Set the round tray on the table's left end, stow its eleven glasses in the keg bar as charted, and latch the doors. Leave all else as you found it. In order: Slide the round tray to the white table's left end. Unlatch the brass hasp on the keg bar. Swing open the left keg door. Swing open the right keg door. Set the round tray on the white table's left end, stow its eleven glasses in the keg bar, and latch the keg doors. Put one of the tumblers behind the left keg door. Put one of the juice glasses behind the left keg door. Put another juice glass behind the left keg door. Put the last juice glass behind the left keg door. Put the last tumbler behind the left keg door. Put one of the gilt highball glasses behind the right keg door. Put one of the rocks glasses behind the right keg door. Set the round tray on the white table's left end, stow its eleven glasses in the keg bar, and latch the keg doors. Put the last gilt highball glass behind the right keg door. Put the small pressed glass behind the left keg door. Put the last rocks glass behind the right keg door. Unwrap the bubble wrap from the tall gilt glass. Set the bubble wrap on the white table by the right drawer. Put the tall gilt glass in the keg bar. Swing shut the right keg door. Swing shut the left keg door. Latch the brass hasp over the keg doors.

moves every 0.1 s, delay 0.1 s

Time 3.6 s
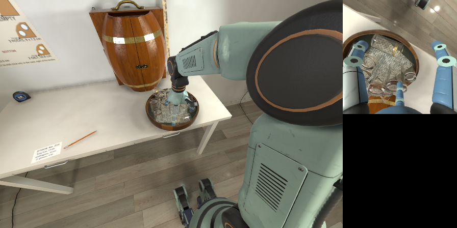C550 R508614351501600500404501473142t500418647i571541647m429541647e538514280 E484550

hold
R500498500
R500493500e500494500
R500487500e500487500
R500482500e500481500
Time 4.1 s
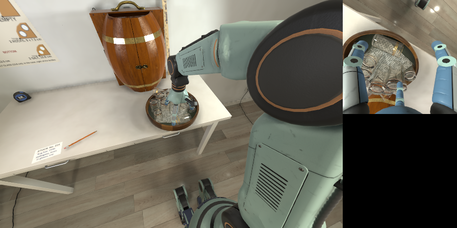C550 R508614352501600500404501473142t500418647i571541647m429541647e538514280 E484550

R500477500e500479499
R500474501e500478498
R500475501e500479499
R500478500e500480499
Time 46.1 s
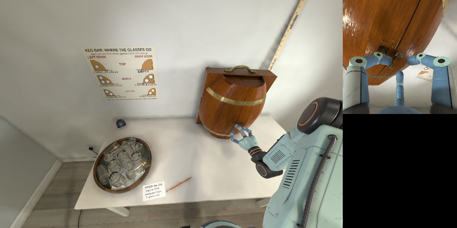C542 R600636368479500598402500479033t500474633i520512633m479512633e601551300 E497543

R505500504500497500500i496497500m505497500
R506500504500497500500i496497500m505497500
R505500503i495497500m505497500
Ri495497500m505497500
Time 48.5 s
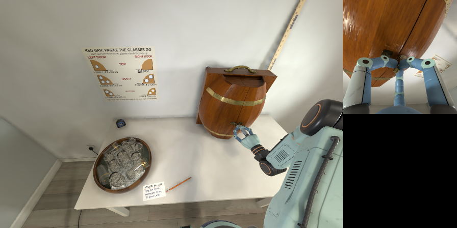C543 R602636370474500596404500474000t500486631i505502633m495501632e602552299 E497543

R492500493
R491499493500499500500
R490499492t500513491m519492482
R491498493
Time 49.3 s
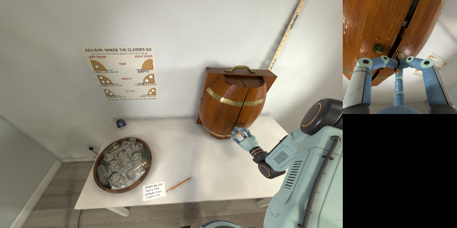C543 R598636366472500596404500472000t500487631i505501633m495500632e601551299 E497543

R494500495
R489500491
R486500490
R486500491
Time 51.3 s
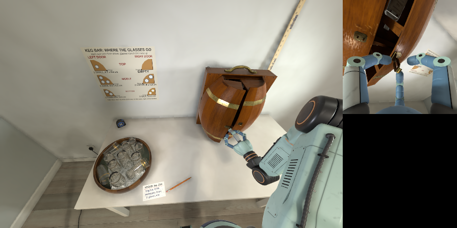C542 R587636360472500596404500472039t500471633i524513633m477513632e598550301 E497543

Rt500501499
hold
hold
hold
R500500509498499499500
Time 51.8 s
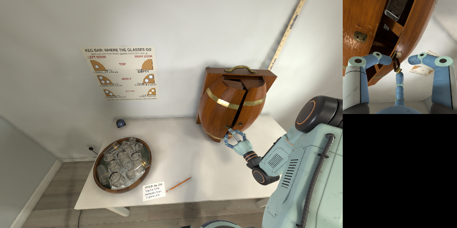C542 R587636360472500596404500472040t500472632i524514633m476514632e598550301 E497543

R499499518496497499500
R497499519495495499500
R494500513494495498500
R490500504494495497500
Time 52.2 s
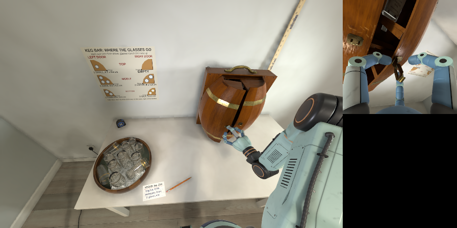C543 R586636366467506594406500467040t500472632i524514633m476514632e595546301 E497543

R485499496493494497500
R479499490492493497500
R473500486491491496500
R467500485490489495500
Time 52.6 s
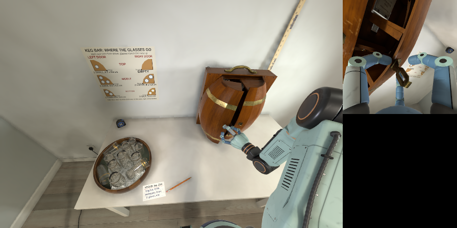C542 R578637364458518589409500458040t500472632i524514633m476514632e590539297 E497543

R462499485489488494500
R456499486489487493500
R453500488490488493500
R450500492492490495500
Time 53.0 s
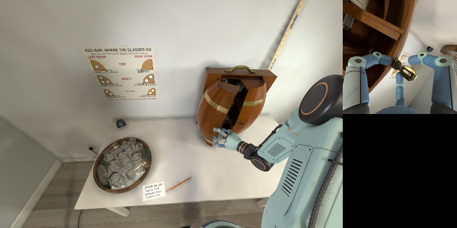C542 R561637357446535577418500443040t500472632i524514633m476514632e578530293 E497543

R448499497494493496500
R447499502
R447500506499498499500
R449500510499501500500t500501500
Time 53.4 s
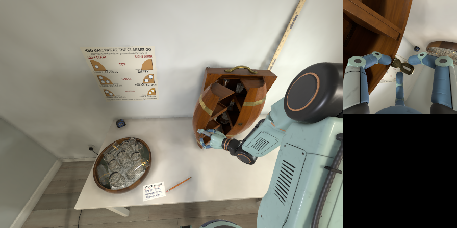C542 R538637357443543569423500436041t500471633i524514633m476514632e564526293 E497543

R450500514500504500500
R453500517500507500500t500503499
R455500521500510500500t500504499
R459500523501512500500t500505498
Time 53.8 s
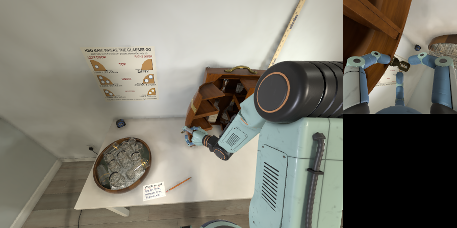C543 R518637363448544573419500442042t500469634i524514633m476514632e549526294 E497543

R463500523501513500500t500506498
R467500523500513500500
R469500524500512500500t500501499
R474500524500511500500t500498500
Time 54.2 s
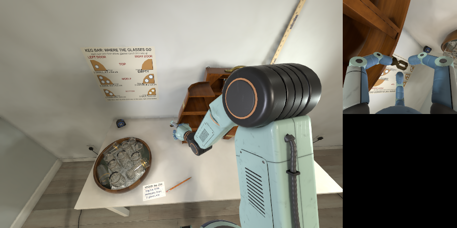C542 R503637374462544582409500458038t500474632i524514633m476514632e536528295 E497543

R477500523500510500500t500498501
R481499520500508500500
R484500518500506500500
R487500516500505500500
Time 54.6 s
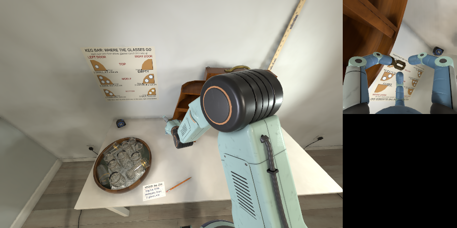C543 R494637383473544586405500470039t500472633i524514633m476514632e528532296 E497543

R489500514500505500500
R494500508
hold
hold
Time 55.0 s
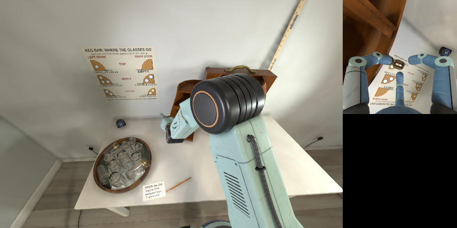C543 R490637388478544587403500476040t500472633i524514633m476514632e525534297 E497543

R500500500
hold
R498500491
R496500474
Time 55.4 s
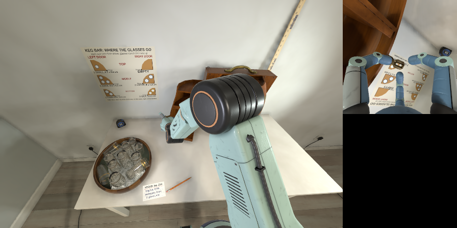C543 R490637386478544587403500475040t500472633i524514633m476514632e525533296 E497543

R498499467501500499500
R505498470502500497500
R518498482504501494500
R532498495506502490500
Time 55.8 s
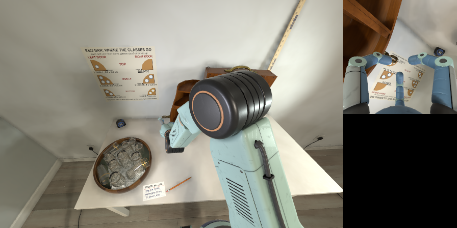C542 R493636375480542589403506476040t500472633i524514633m476514632e525530292 E497543

R542501503506504489500
R548504505506507491500
R550507503506509495500
R550511499506511498500
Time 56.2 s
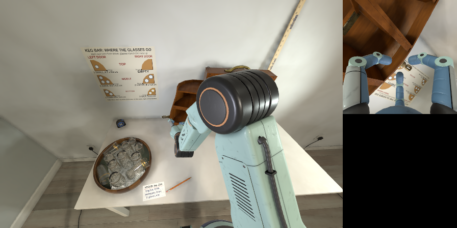C542 R513637376493536593403520486040t500472633i524514633m476514632e529532296 E497543

R549513496506514500500
R549514494507516502500
R548516493508517504500
R548517493509518506500
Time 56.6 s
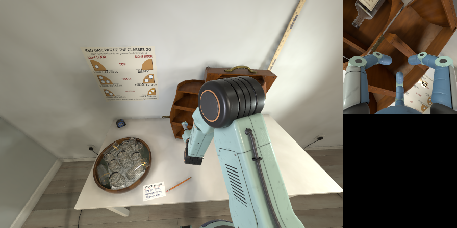C542 R535643374513527595402517509040t500472633i524514633m476514632e531540306 E497543

R544517498510518507500
R541518505511519508500
R537518515510518508500
R532516526508516507500
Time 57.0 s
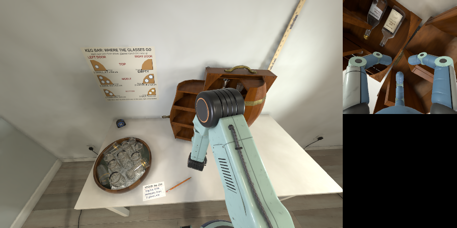C543 R554650376536515592407502536040t500472633i524514633m476514632e533554317 E497543

R532512531506514505500
R536508527504512503500
R542505518502510500500
R546504506502508497500
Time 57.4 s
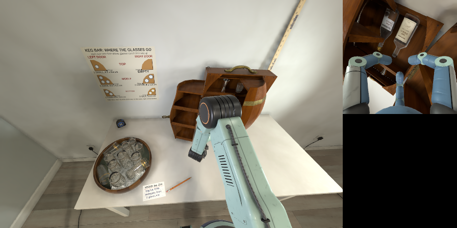C543 R570654387552511585415495553040t500472633i524514633m476514632e540562322 E497543

R548504495502507496500
R549503488503508496500
R547503482503508495500
R545504478503507495500
